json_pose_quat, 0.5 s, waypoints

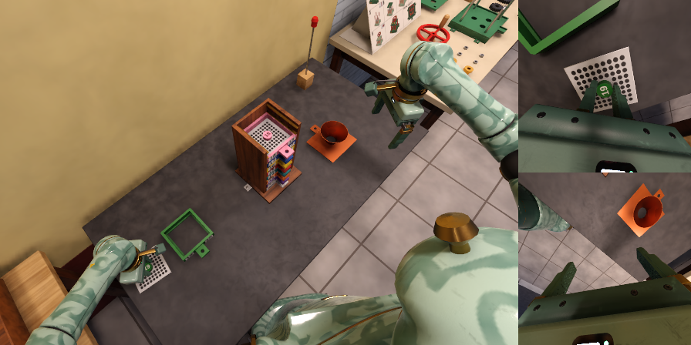R 535 -232 299, -1 1 -100, 100 1 -1, 110. L 326 500 20, 0 0 -100, -100 6 0, 27. Base. Camera 136 169 895, 47 -6 -88, -16 -99 -1
{"right": {"position": [0.535, -0.232, 0.299], "rotation": [0.005, -0.703, -0.711, 0.000], "gripper": 0.110}, "left": {"position": [0.326, 0.500, 0.020], "rotation": [0.001, -0.684, 0.729, 0.001], "gripper": 0.027}, "base": [0.000, 0.000, 0.000]}

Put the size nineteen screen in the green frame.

{"right": {"rotation": [0.004, -0.703, -0.711, 0.000]}, "left": {"position": [0.367, 0.445, 0.064], "rotation": [-0.022, -0.713, 0.701, -0.012], "gripper": 0.013}}
